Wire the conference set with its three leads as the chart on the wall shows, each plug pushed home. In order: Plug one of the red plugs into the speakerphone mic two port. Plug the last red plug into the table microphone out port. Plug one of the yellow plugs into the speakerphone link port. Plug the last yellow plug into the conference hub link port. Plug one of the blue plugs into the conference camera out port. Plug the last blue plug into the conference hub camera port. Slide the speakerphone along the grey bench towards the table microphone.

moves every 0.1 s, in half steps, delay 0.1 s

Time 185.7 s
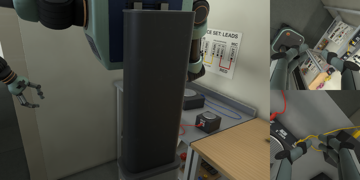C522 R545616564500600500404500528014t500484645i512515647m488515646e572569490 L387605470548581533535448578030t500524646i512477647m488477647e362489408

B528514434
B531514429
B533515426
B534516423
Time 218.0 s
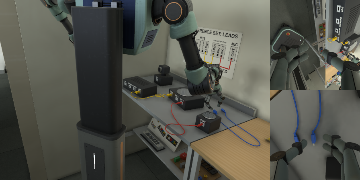C522 R624635527524597504404524487034t500474646i512525646m488525646e571574455 L440605587557581487581448526030t500524646i512477647m488477647e377490565

hold
hold
R498502496501498497500t500505499i500496500m500496500
R498506496501498493500t500506499i500490500m500495500
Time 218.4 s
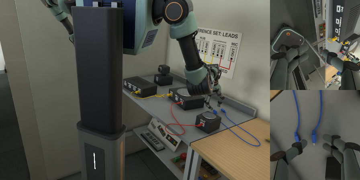C522 R624635527525597503404526486034t500474646i512525646m488525646e571574455 L441605588556581487581448526030t500524646i512477647m488477647e377490565

R498510496502498490500t500506500i500495500
R496512497503498488500t500505500i500495500m500495500
R496516497503498488500t500504500i500497500m500495500
R498516496503498488500t500504500i500497500m500495500
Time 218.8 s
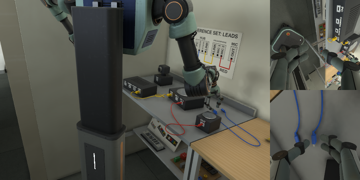C522 R624637527532595505407532485022t500480646i512518647m488520646e567575454 L440605588557581487581448526030t500524646i512477647m488477647e377490565

R500514496502498490500t500506498i500495499m500496499
R498514496501498493500t500501500i500499500m500498500
R499514498
R499512498
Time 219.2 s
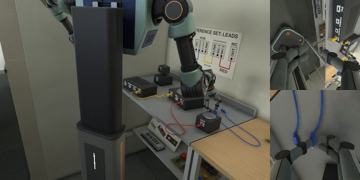C522 R624641527539592507409539484012t500486644i512514646m488515646e563577453 L440605588557581487581448526030t500524646i512477647m488477647e377490565

R500510500
R501506497
R501504497500500500500
hold
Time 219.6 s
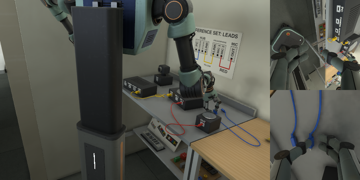C522 R624643527539592507410540484014t500484645i512515646m488515646e563577454 L440605588557581487581448526030t500524646i512477647m488477647e377490565

hold
R504504498500500500500
R508504498t500501500
R513504499499500503500
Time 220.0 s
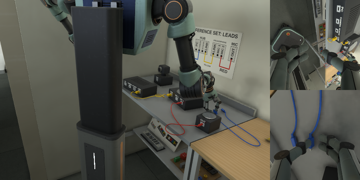C522 R624643527540591507410541484014t500483645i512515646m488515646e563577454 L440605588557581487581448526030t500524646i512477647m488477647e377490566

R515504499499500507500
R515504499497500512500t500500501
R513506499497500517500
R513508499497500521500
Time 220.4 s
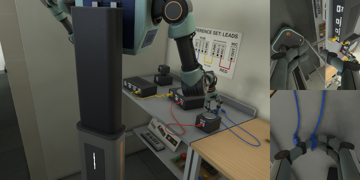C522 R627643527537593506409537484014t500484645i512515646m488515646e566576456 L440605587557581487581448526030t500524646i512477647m488477647e377490566

R513508499497500526500
R510508498495500531500
R513504499495500531500
R513504500494500534500t500502499
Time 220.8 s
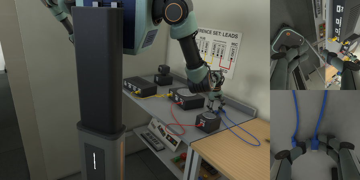C522 R629644528519598503403520483015t500483646i512515646m488515646e574572461 L440605588557581487581448526030t500524646i512477647m488477647e377490565

R513506499494500534500
R508504498497500521500t500502499
R504504498500500509500
Rm500499500
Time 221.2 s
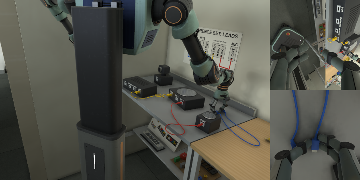C522 R631645528498600500402498483014t500485645i512515647m488516647e582566470 L440605588557581487581448526030t500524646i512477647m488477647e377490565

hold
Rt500499501i500496500
R498504496i500495500
Ri500495500
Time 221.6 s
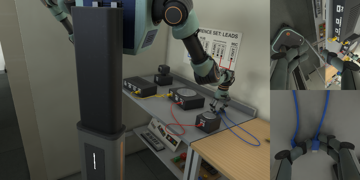C522 R631645528497600500402497483014t500485645i512515647m488516647e582566470 L440605587557581487581448526030t500524646i512477647m488477647e377490565

R498506496i500494500
Rt500501500i500498499m500498499
Rt500509497i500492497m500491497
Rt500519492i500485493m500484494
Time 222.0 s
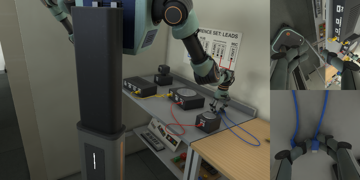C522 R631645528497600500402497483013t500484646i512512647m488516647e582566470 L440605587557581487581448526030t500524646i512477647m488477647e377490565

Rt500524488i500481491m500480492
hold
hold
R496496497
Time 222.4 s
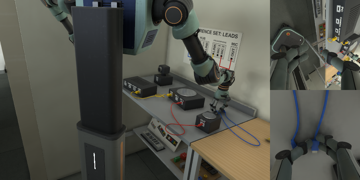C522 R631645528497600500402497483009t500486645i512510646m488514646e582566470 L440605588557581487581448526030t500524646i512477647m488477647e377490565

R498484496
R501464497
R502446499
R504416503502502499500
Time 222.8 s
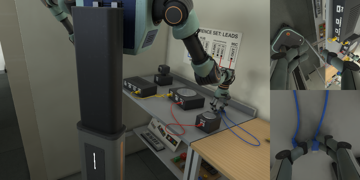C522 R631642528497600500402497483008t500487645i512510646m488515647e583566468 L441605588557581487581448526030t500524646i512477647m488477647e377490565

R505394502501504497500
R501382497499514498500
R496386495499528498500
R491418495499548498500
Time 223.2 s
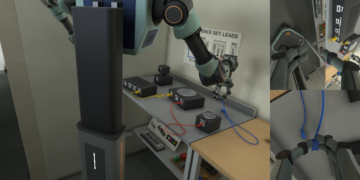C522 R631621529499600500401499487008t500487644i512510646m488515647e587564463 L441605588557581487581448526030t500524646i512477647m488477647e377490565

R489452496500564500500
R491478495500572500500
R495492498500574500500
R495498498498574501500
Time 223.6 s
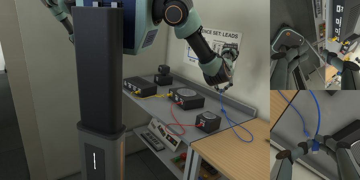C522 R630609528500600501405500530000t500495641i512503644m488509645e589562460 L441605588557581487581448526030t500524646i512477647m488477647e377490565

R495500498501574502500t500511494i500489495m500491496
R499498498500496500500t500492506i500504504m500504504
Rt500494506i500502504m500503504
R501498497t500496505m500501503
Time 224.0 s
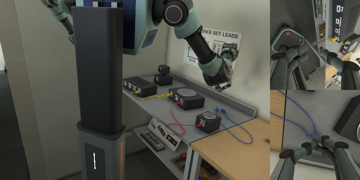C522 R629608528500600500420500560000t500497641i512503644m488504644e589563460 L441605588557581487581448526030t500524646i512477647m488477647e377490565

Rt500500501i500501500m500500501
Rt500509496i500492497m500492497
Rt500516491i500486493m500486493
Rt500509496i500493497m500494497
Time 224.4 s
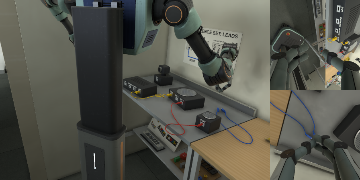C522 R629608528500600500415500553000t500495644i512503646m488504646e589563460 L441605588557581487581448526030t500524646i512477647m488477647e377490565

Rt500488505i500514505m500515506
Rt500456509i500538508m500545508
Rt500437504i500563503m500566502
Ri500557497
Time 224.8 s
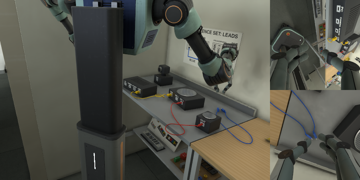C522 R629608528500600500415500553039t500471652i512525653m488529653e589563460 L441605588557581487581448526030t500524646i512477647m488477647e377490565

Rt500469494i500536494m500531494
Rt500485495i500517494m500514495
Rt500490496
Rt500497498i500502498m500502498
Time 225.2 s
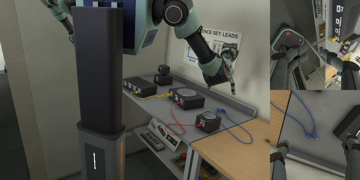C522 R629608528500600500415500553126t500428647i512571648m488572648e589563460 L441605588557581487581448526030t500524646i512477647m488477647e377490565

R498516501500488500500t500508499i500492499m500491499
R495540504500470500500t500508501i500498501m500498501
R490562507500454500500t500500499i500499500m500501499
R486576509502440499500t500502499i500496500m500497499
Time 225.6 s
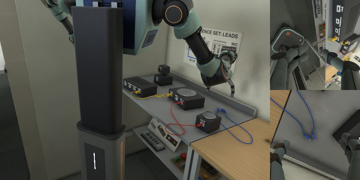C522 R629614529500600500408500540119t500433647i512569647m488569647e587564461 L441605588557581487581448526030t500524646i512477647m488477647e377490565

R481580507502432499500t500502499i500496499m500495499
R478572504500432500500i500497500
R479558503500442500500t500503500i500497500m500496500
R486538502502458499500t500508502i500493502m500492502
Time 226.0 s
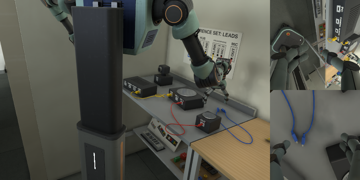C522 R624631531500600500400500492113t500435646i512565647m488565647e581568464 L441605588557581487581448526030t500524646i512477647m488477647e377490565

R493518499502478499500t500498500i500500499m500499500
R496506497t500502500i500498500m500497500
Rt500511501i500491501m500490501
R499498498500500500500t500500499i500499500m500501500
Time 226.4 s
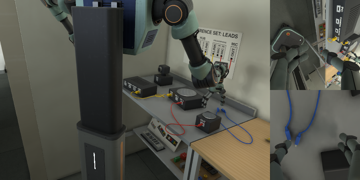C522 R623635531500600500402500478106t500438646i512561647m488560647e578569465 L441605588557581487581448526030t500524646i512477647m488477647e377490565

Ri500502499m500504499
R499506498
R499518498i500503499
R499526498
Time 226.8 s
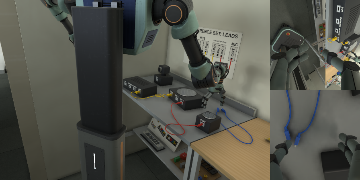C522 R623636531500600500402500478107t500437645i512561647m488561647e578569465 L441605588557581487581448526030t500524646i512477647m488477647e377490565

R501528497
R501524497
R499520498
R495514498
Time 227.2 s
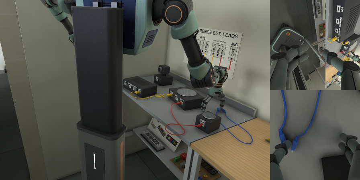C522 R623642531500600500402500478108t500437645i512562647m488562646e577570467 L441605588557581487581448526030t500524646i512477647m488477647e377490565

R490510498
R484506499
R481500498
R480498494
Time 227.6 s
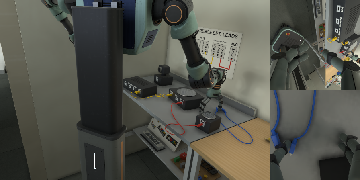C522 R620644531500600500402500478108t500437645i512562647m488562646e576571467 L441605588557581487581448526030t500524646i512477647m488477647e377490565

R480498490
R481500489
R480500490
R480498490
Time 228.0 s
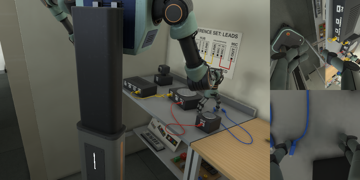C522 R616644530500600500402500478108t500437645i512562647m488562646e573572464 L441605588557581487581448526030t500524646i512477647m488477647e377490565

R480498490
R487486491
R495468494
R500462496
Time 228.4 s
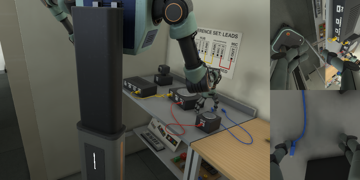C522 R613642528500600500402500478108t500437645i512562647m488562646e571574461 L440605588557581487581448526030t500524646i512477647m488477647e377490565

R501472497
R504484498
hold
hold
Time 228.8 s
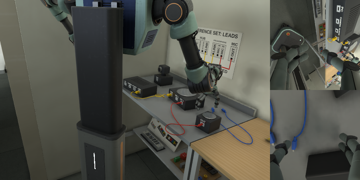C522 R613637528500600500402500478108t500437645i512562647m488562646e572573459 L441605588557581487581448526030t500524646i512477647m488477647e377490565

hold
R523490507500510500500t500508500i500494500m500494500
R548480517500522500500t500514500i500488500m500488500
R562476524499528503500i500488500m500488500
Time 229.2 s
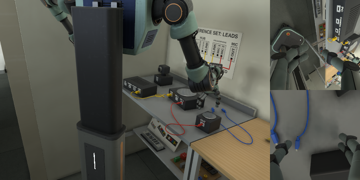C522 R617636529500600500401500483101t500441645i512559646m488559646e574572461 L440605587557581487581448526030t500524646i512477647m488477647e377490565

R564480523498526505500i500488500m500488500
R552490516498520510500t500503500i500488494m500488495
R535500508500514513500t500503500i500488490m500488491
R519508502501506517500t500506499i500487485m500486485
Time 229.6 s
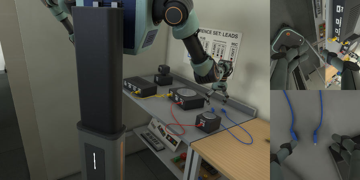C522 R628633534494600499400494501075t500451645i512542644m488542644e582566471 L441605588556581487581448526030t500524646i512477647m488477647e377490565

R509512500501502517500t500508494i500489489m500488488
R502514499501502517500t500509491i500489494m500489493
R499514498502502519500t500510488i500490498m500490498
R496508497502500514500t500511489i500489500m500489500
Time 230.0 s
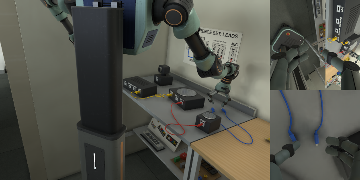C522 R630636535481598500402481503050t500461639i512528631m488527631e587560478 L441605588557581487581448526030t500524646i512477647m488477647e377490565

R496504497502500510500t500509493i500495500m500495500
Rt500507497i500495500m500495500
Rt500506500m500498500
R496498497500500500500t500505500
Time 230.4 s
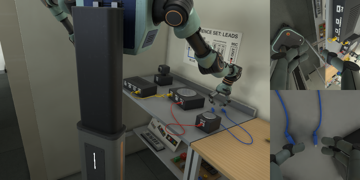C522 R629637534474597501403474503031t500472630i512520631m488519631e589557481 L441605588557581487581448526030t500524646i512477647m488477647e377490565

Rt500507500
Rt500506500
Rt500501499i500499499m500499499
R499500498500500496500t500502500i500498500m500497500
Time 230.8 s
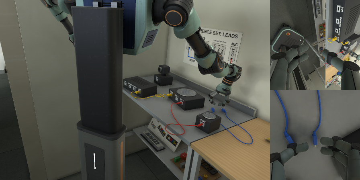C522 R629637534474597501403474503022t500479630i512518631m488518631e589557481 L441605588557581487581448526030t500524646i512477647m488477647e377490565

R495502498500500487500t500502499i500498499m500497499
R489506496499500478500t500508496i500494497m500494497
R485510496499500470500t500501500i500499500m500499500
R484510499499500465500t500505498i500496499m500496499
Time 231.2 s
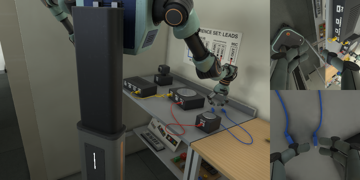C522 R628639534486599500401486503014t500483627i512514629m488514629e586562477 L441605588556581487581448526030t500524646i512477647m488477647e377490565

R484510499499500465500t500500502i500502502m500502502
R487510500499500465500t500503500i500498500m500498500
R485512501500500467500t500499501i500502501m500502501
R487512500499500470500t500499501
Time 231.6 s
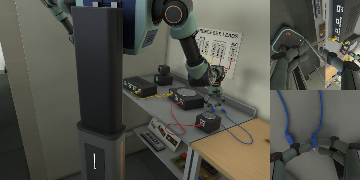C522 R625641535512599500401512503012t500485628i512514630m488513630e575570470 L440605588557581487581448526030t500524646i512477647m488477647e377490565

R490512498499500474500i500502501
R492514497500500480500
R495516498
R499514498
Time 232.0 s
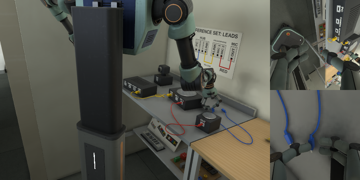C522 R624644535529596499404529503014t500484629i512515631m488515630e567575468 L440605588557581487581448526030t500524646i512477647m488477647e377490565

R502510499
hold
R498504496500500500500
Rt500499501
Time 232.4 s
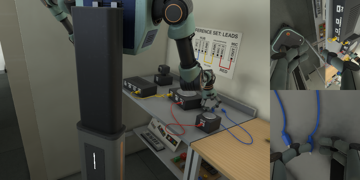C522 R624646535529596499404529503014t500484629i512515631m488515630e566575468 L440605588557581487581448526030t500524646i512477647m488477647e377490565

hold
Rt500499502
hold
R503504496
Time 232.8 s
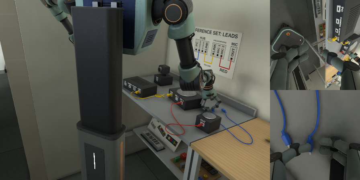C522 R624646535530596499405530503015t500484629i512515631m488515630e566575468 L440605588557581487581448526030t500524646i512477647m488477647e377490565

R509506496
R514506496t500499502
R514508496
R514510496t500497503
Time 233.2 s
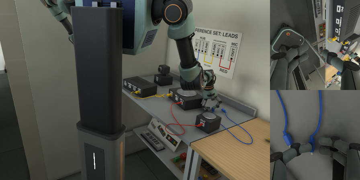C522 R625646535530595499405530503013t500485628i512515631m488515630e567574469 L440605588557581487581448526030t500524646i512477647m488477647e377490565

R514510496t500496504
R513512494500500504500
R511516495500500509500t500496505
R509514496501500515500t500499502
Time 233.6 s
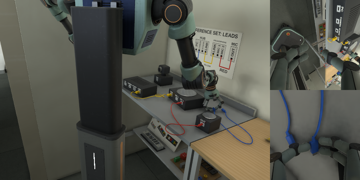C522 R628648534528596499404528503017t500482631i512515631m488515630e569573470 L440605587557581487581448526030t500524646i512477647m488477647e377490566

R510504498500500524500t500501499
R509504496501498530500t500502498
R509506496502500537500t500503498
R507506497501500530500t500502498
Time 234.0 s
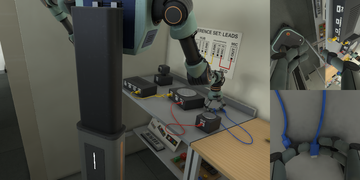C522 R629649535510600500400510502017t500482631i512515630m488515630e575569473 L440605588557581487581448526030t500524646i512477647m488477647e377490565

Rm500501501
Rt500501500
Rt500501500m500500501
hold
Rt500499500i500495500
hold
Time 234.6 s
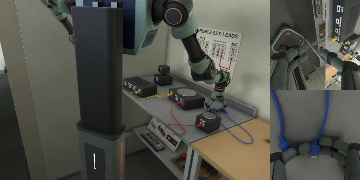C522 R630649535500600500400500502015t500484629i512515630m488516630e580565478 L440605588557581487581448526030t500524646i512477647m488477647e377490565

hold
Ri500495500m500501500
Rt500503499i500499499m500498499
Rt500508496i500495497m500494497
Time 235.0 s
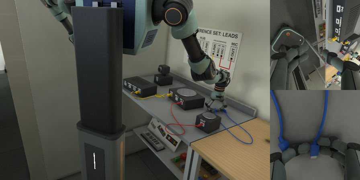C522 R629649535499600500400499502014t500482629i512512630m488515630e580565478 L440605588557581487581448526030t500524646i512477647m488477647e377490565

Rt500513493i500492495m500490495
Rt500514492i500489494m500489494
Rt500513493m500489495
hold
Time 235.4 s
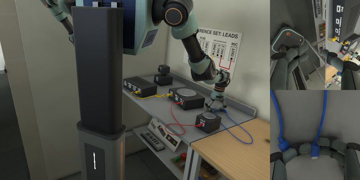C522 R630650535499600500400499502010t500485628i512510629m488514629e580565478 L440605588557581487581448526030t500524646i512477647m488477647e377490565

R501496497
R501490497t500513493
R499482498
R499476498
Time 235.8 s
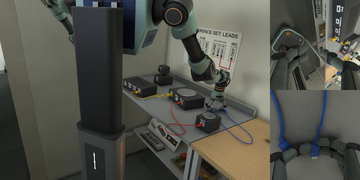C522 R630649534500600500400500502010t500486628i512510629m488514630e580565477 L441605588557581487581448526030t500524646i512477647m488477647e377490565

R499474498
R499474498
R499476498
R501482497
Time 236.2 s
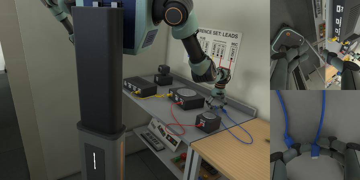C522 R629644534500600500400500502009t500486628i512510629m488514630e580566475 L441605588557581487581448526030t500524646i512477647m488477647e377490565

R501490497
hold
hold
R503466501
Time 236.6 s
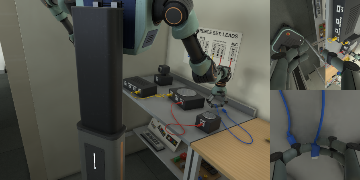C522 R630642534500600500400500502009t500486628i512510629m488514630e581566474 L441605588557581487581448526030t500524646i512477647m488477647e377490565

R507432506503502501500
R508402503503506501500
R503386496500514500500
R496392491500534500500
